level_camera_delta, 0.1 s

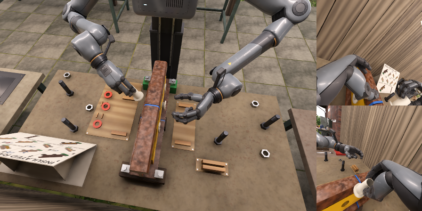R -115 522 393, 46 89 -2, 43 -24 -87, 23, tips 16 27 123, 25 67 125, 6 66 124, -14 43 56. L 71 520 308, -97 21 15, 15 1 99, 61, tips 16 -7 124, 27 -85 125, 6 -85 125, -13 -40 67. Base. Camera 795, 0 86 51, 100 0 0

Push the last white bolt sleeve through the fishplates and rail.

R540480472511529491485t502515496i499492498m500493497r500500500 L500500500500500500501t500500500i500500500m500500500r500500499
